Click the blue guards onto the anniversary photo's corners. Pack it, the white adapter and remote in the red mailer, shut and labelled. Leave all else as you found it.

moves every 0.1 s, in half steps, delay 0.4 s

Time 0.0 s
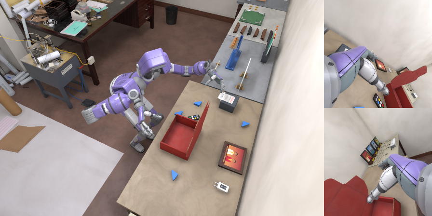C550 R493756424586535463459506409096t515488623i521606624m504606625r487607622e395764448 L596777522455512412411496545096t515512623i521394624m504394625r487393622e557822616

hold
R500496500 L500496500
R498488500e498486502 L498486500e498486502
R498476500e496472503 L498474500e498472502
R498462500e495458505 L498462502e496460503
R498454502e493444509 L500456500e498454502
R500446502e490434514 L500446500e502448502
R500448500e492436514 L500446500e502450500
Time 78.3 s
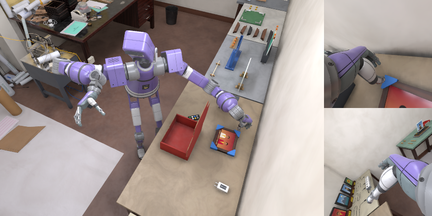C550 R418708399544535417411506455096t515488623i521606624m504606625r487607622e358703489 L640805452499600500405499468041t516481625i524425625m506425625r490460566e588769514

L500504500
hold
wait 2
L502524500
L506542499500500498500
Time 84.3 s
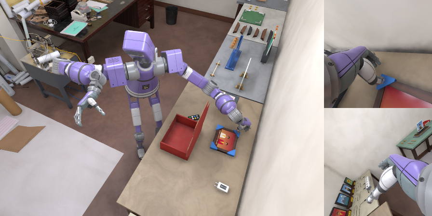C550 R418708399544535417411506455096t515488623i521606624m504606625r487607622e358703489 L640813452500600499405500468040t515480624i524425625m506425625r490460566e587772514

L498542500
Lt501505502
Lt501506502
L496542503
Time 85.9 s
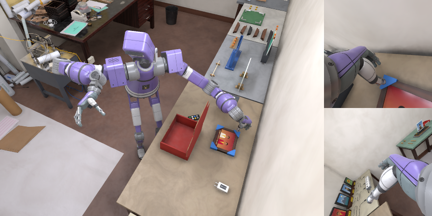C550 R418708399544535417411506455096t515488623i521606624m504606625r487607622e358703489 L640806452500600500405500468045t516485626i524425625m506425625r490460566e588770514

Lt499500500
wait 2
Ri501500500r500492501
Ri502500500m501500500r500462496
Rm502500500r502437471
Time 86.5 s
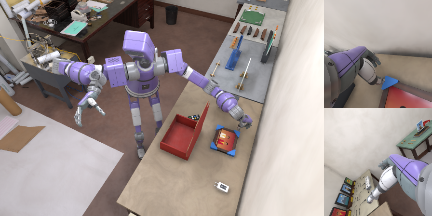C550 R418708399544535417411506455096t515488623i521606624m504606625r487607622e358703489 L640805452500600500405500468042t515482624i524425625m506425625r490460566e588769514

Ri502500500m502500500r502447450
Rr503474454
Rr501496474
hold
Rr500501496
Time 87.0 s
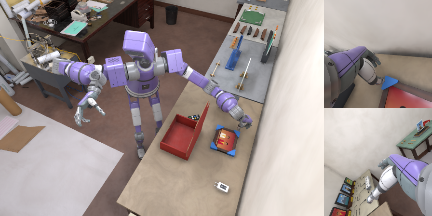C550 R418708399544535417411506455096t515488623i523605624m506606625r489544594e358703489 L640805452500600500405500468042t515482624i524425625m506425625r490460566e588769514

hold
R506508499503498495500
R514518500508494488500
R526530500512488478500e495512497
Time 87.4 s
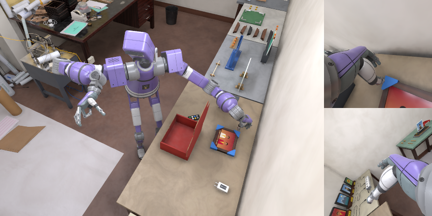C550 R418708399544535417411506455096t515488623i524605624m506606625r490540567e358703489 L640805452500600500405500468042t515482624i524425625m506425625r490460566e588769514

R537540502517482469500e495518497
R550548508523480457500e493522495
R563554514529476446500e492528491
R574548520534474437500e492532489
R584540526540474426500e491538485
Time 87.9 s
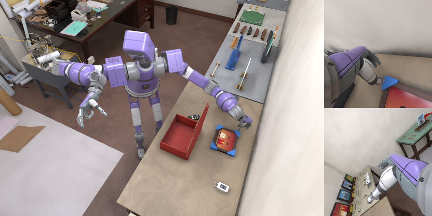C550 R423712399553535422415519451096t515488623i524605624m506606625r490540566e357705488 L640805452500600500405500468042t515482624i524425625m506425625r490460566e588769514

R589528534544474415500e491544485
R590508537549476404500e493546485
R588488538555478395500e493550483
R574466532560482390500e496556478
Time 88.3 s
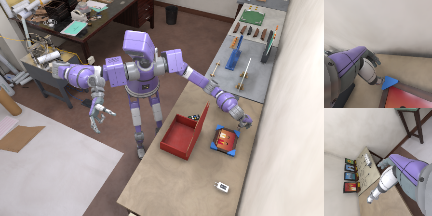C550 R440723404579520442446566448096t515488623i524605624m506606625r490540566e356712486 L640805452500600500405500468042t515482624i524425625m506425625r490460566e588770514

R558446520567488383500e498560476
R533434502573494380500e498562478
R507434481577500379500e504558475
R485442458582504376500e506562475
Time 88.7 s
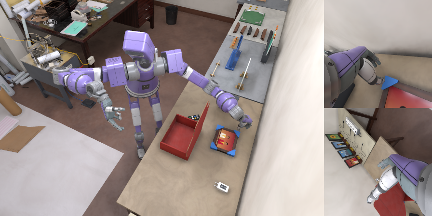C550 R456721411587483454503596471096t515488623i524605624m506606625r490540566e355721482 L640805452500600500405500468042t515482624i524425625m506425625r490460566e588769514

R465464435589510379500e511562472
R449494417592514387500e515562471
R442528412592518395500
R442566410596522398500
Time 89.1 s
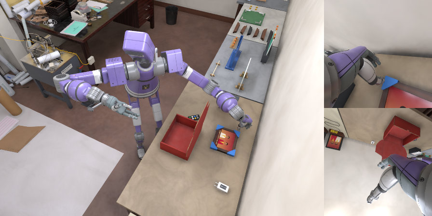C550 R459707410556447436577562517096t515488623i524605624m506606625r490540566e355732478 L640805452500600500405500468042t515482624i524425625m506425625r490460566e588770514

R450598419596524411500
R460624434596526419500
R474640456592526434500
R486652476591526442500
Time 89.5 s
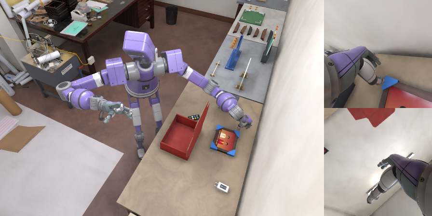C550 R447708392512474404595474519096t515488623i524605624m506606625r490540566e358744473 L640805452500600500405500468042t515482624i524425625m506425625r490460566e588770514

R497650496585524453500e519532482
R507638515579522462500e518526485
R511622527570518472500e516522487
R512604534561516479500e518522487
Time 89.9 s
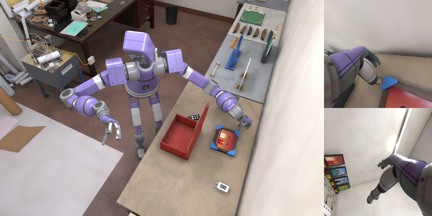C550 R439741380498546411562431462096t515488623i524605624m506606625r490540566e362754469 L640805452500600500405500468042t515482624i524425625m506425625r490460566e588770514

R512588536552512485500
R512564533539510491500
R509546527530506495500
R505528517520504497500
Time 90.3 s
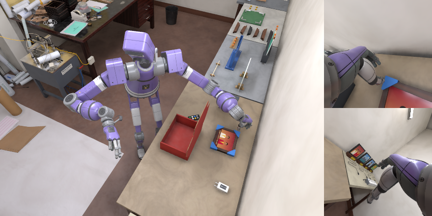C550 R441769386502584445540449424096t515488623i524605624m506606625r490540566e366759466 L640805452500600500405500468042t515482624i524425625m506425625r490460566e588769514

R503512508
hold
R500498500
hold
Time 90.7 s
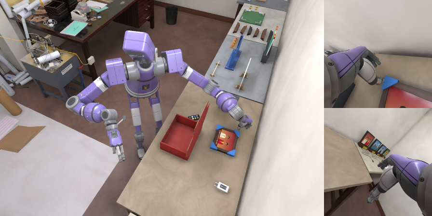C550 R443779392504593464534465413096t515488623i524605624m506606625r490540566e368762465 L640805452500600500405500468042t515482624i524425625m506425625r490460566e588769514

hold
hold
R501488492499486506500t500504501i500493501m500496500 L500480512497506494500
R501482480500470514500t500509501i500488501m500491500 L498458527494514487500
R499490460499456520500t500511501i500486500m500488500 L494440548493526481500e530470602
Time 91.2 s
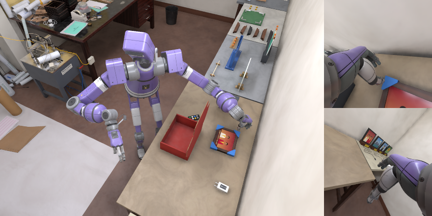C550 R443780392505594466533466412096t515488623i524605624m506606625r490540566e368762464 L640805452500600500405500468042t515482624i524425625m506425625r490460566e588769514

R498512443500450524500t500513500i500488500m500488500 L490434563494534479500
R498532431500448524500t500512500i500488500m500488500 L487430565497538484500
R499546425500450522500t500512500i500494500m500488500 L481432556503538491500e509452598
R499558423499452520500t500506500i500495500m500495500 L478434548505536495500e493484576
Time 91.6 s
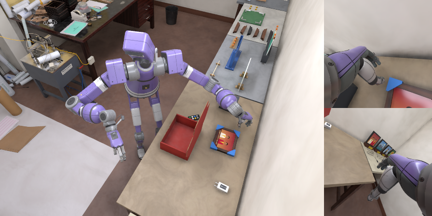C550 R443778388503594467551470419084t515496624i524593625m506598625r490540566e368759463 L640798457508600496403507477042t515482624i524425625m506425625r490460566e591767525

R497566421500454522500t500505500i500498500m500495500 L476440551505538495500e479518567
R497566421500454522500t500507500i500495500r500500499 L469452556506544489500e463550569
R497564425502454522500t500501500i500499500m500498500 L462470565505550481500e440578577
R498550441501460520500i500501500m500499500 L464504565504552475500e421584584
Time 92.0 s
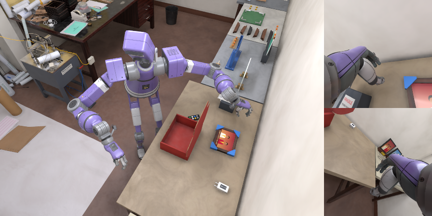C550 R443788371499595468583483446058t515510624i524582625m506584625r490540566e375760455 L636782470516598493402516506042t515482624i524425625m506425625r490460566e594758547

R499534456501468516500t500498500 L470534560506550475500
R498520476500482510500r500500501 L479546546507536481500
R498506490499492504500 L487540533504524487500
L494524515
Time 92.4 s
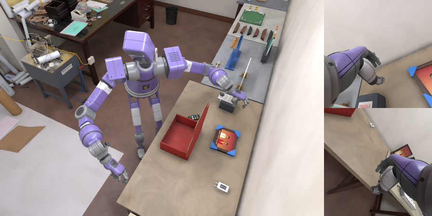C550 R443799359496595469596495471053t515513624i524580625m506582625r490540566e390762444 L630778481524596490411527537042t515482624i524425625m506425625r490460566e583771562

L499512506
L502502500500500500500
hold
hold
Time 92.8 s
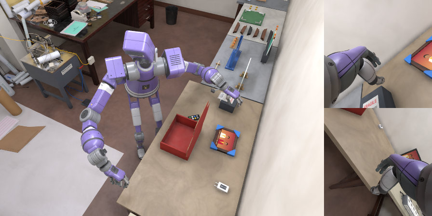C550 R443801356494595468598499480054t515512624i524581625m506581625r490540566e395761441 L627785488532594487423534554042t515482624i524425625m506425625r490460566e570779573

B500499502
B501496507
B502493512
B503489518
B503486523
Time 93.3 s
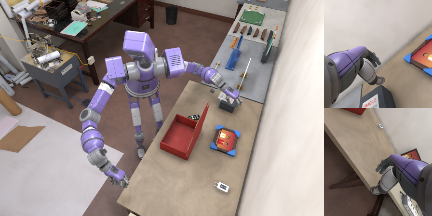C550 R443801356494595468598499479054t515512624i524581625m506581625r490540566e395761441 L627786488532594487423534554042t515482624i524425625m506425625r490460566e570779574

B504483529
B505480533
B506477538
B507474543
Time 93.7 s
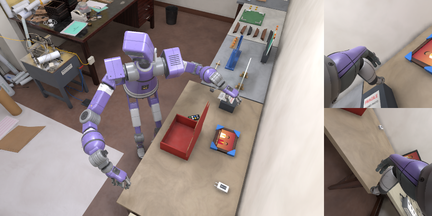C550 R447801353495595468599499483054t515512624i524581625m506581625r490540566e396761435 L626786493533594488421534551042t515482624i524425625m506425625r490460566e564779576

B507472547
B508470550
L500500500 B509467555
B509466557
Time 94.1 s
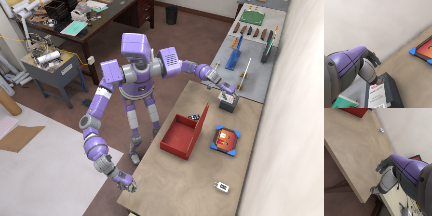C550 R457801347499595467600499493054t515512624i524581625m506581625r490540566e398761423 L622786504534594492416534543042t515482624i524425625m506425625r490460566e551779581

B510464561
B511463562
B511461566
B511461568
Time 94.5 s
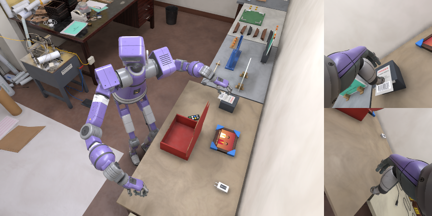C550 R474801340503595468600499508054t515512624i524581625m506581625r490540566e405761406 L613786520534594497411534530042t515482624i524425625m506425625r490460566e531779586

B511460568
B512459570
B512458571
B512459570
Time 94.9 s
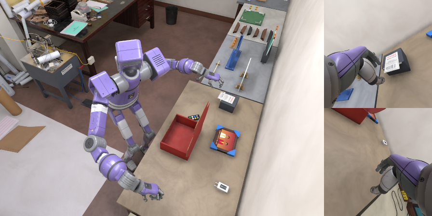C550 R498801335510595469596499528054t515512624i524581625m506581625r490540566e416761387 L598786539534594504407534511042t515482624i524425625m506425625r490460566e508779587

B512458570
B512459568
B511460567
B511461566
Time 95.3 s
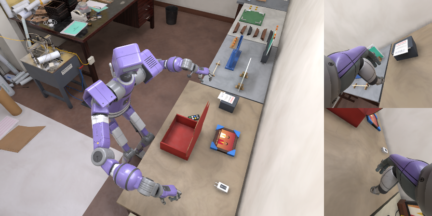C550 R520801334515595471590499544054t515512624i524581625m506581625r490540566e432761370 L582786553533594510406534495042t515482624i524425625m506425625r490460566e481779584

B511462564
B510464561
B510466559
B509468554
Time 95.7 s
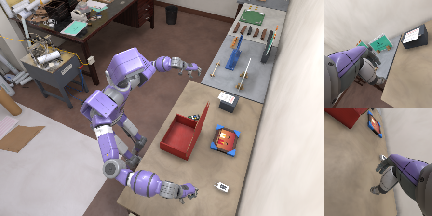C550 R546801339521595475578499563054t515512624i524581625m506581625r490540566e450761356 L560786566530594517409534475042t515482624i524425625m506425625r490460566e458779575

B508469551
B507472547
B506475543
B506478537
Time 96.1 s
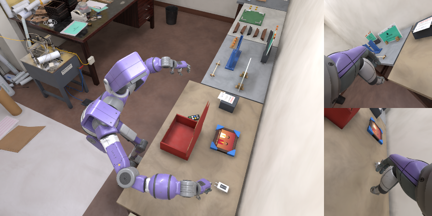C550 R563801345525595479568499574054t515512624i524581625m506581625r490540566e467761347 L543786572528594521414534461042t515482624i524425625m506425625r490460566e439779565

B505481532
B504483529
B503486523
B502490517
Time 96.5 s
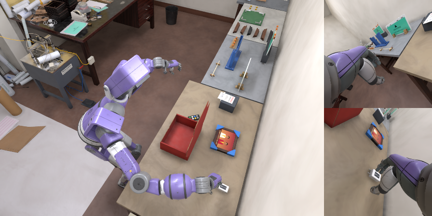C550 R577801353527595482557499582054t515512624i524581625m506581625r490540566e481761342 L528785575525594524420534451042t515482624i524425625m506425625r490460566e426779555

B502493512
B501496507
hold
hold
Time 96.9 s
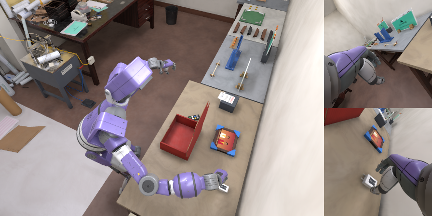C550 R585801358528595484551499586054t515512624i524581625m506581625r490540566e489761340 L518786576523594526424534445042t515482624i524425625m506425625r490460566e419779549

hold
hold
hold
R513510494498498500500
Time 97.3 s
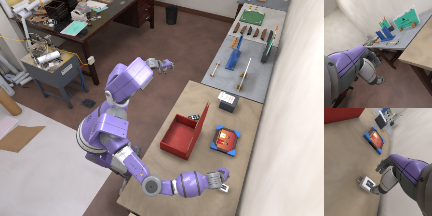C550 R586801360529595485550499587054t515512624i524581625m506581625r490540566e491761340 L516786576522594527425534443042t515482624i524425625m506425625r490460566e418779548

R526520487498494500500
R526522487
R516520487
hold
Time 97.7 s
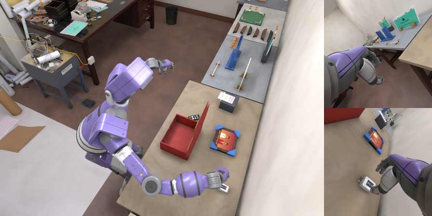C550 R587801359529595485549499587054t515512624i524581625m506581625r490540566e491761341 L516786576522594527425534443042t515482624i524425625m506425625r490460566e418779548

R501504496
hold
hold
hold
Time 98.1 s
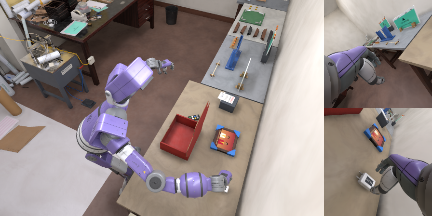C550 R591806357529595485547500588054t515512624i524581625m506581625r490540566e495761345 L516786576522594527425534443042t515482624i524425625m506425625r490460566e418779548

R500522500500502500500
R500544500
R500556500500502502500
R500546500
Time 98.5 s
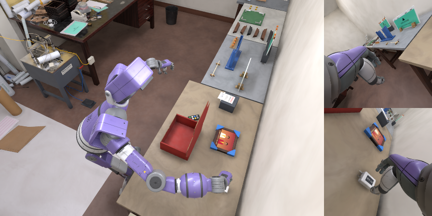C550 R591806357529594485547500588054t515512624i524581625m506581625r490540566e496761345 L516786576522594527425534443042t515482624i524425625m506425625r490460566e418779548

R500526500
R498510500
hold
Rt500503500i500497500m500497500
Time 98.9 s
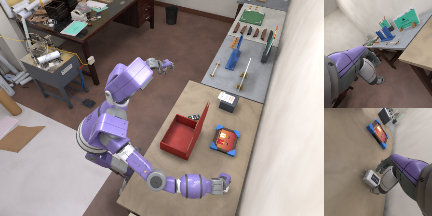C550 R591815357528595484548500587054t515512624i524581625m506581625r490540566e496764348 L516786576522594527425534443042t515482624i524425625m506425625r490460566e418779548

Rt500505500i500495500m500495500
Rt500505500i500495500m500495500
Rt500504500i500495500m500495500
Rt500504500i500495500m500495500
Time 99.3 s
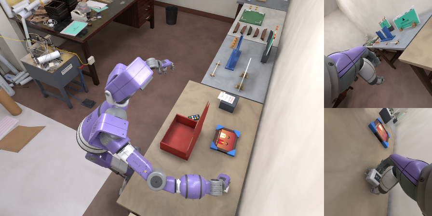C550 R591816357528595484548500587053t515513624i524581625m506581625r490540566e496765348 L516786576522594527425534443042t515482624i524425625m506425625r490460566e418779548

Rt500504500i500495500m500495500
Rt500504500i500495500m500495500
Rt500499500i500495500m500499500
Rt500505499i499498499m500498499r500500499
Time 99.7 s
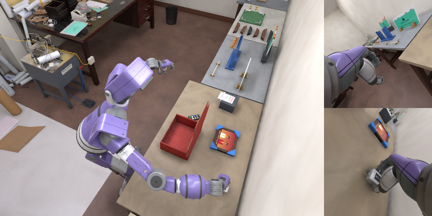C550 R591816357528595484548500587041t515518624i524574625m506574625r490540566e496765348 L516786576522594527425534443042t515482624i524425625m506425625r490460566e418779548

Rt501511498i499497499m500496498r500500497
R500496500t501517497i499495499m500494498
R500480500t501515497r500500497
R500462500i499492498m500492498r500500497
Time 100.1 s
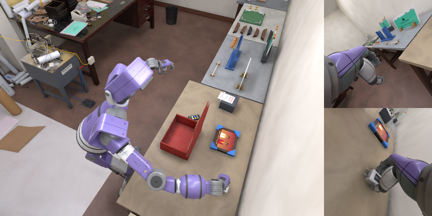C550 R591816357528595484548500587038t515518625i524570626m506571625r490540566e496765348 L516786576522594527425534443042t515482624i524425625m506425625r490460566e418779548

R500456500r500500497
R500460500r500500497
R502476500
R500490500t500515497i500493499m500493498r500501497
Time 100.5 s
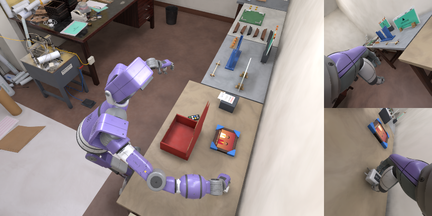C550 R591813357528595484548500587035t516521624i523571625m506571625r490541562e496763347 L516786576522594527425534443042t515482624i524425625m506425625r490460566e418779548

hold
R500500500
Rr500501498
hold
